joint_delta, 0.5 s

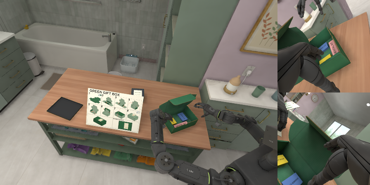R joints 63 35 -54 131 21 -77 54, 519 -26 195, 55 23 -80, 73 33 60, 81, tips 13 -11 103, 18 89 104, 3 90 105, -10 90 102, -24 88 86. L joints 92 54 -84 80 127 -73 -61, 553 224 128, 2 -12 -99, -11 99 -12, 81, tips 13 11 103, 18 -89 104, 4 -84 107, -11 -90 102, -23 -87 86. Torso joints 610. Base. Camera 71 751 1074, 63 -35 -70, -41 -91 8

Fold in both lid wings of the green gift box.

R577636569360978690137500t500500501i500501500m500500500l500500500 L522550569495560538489500t500500501i500500500m500495498r500500500l500499499 B500500500
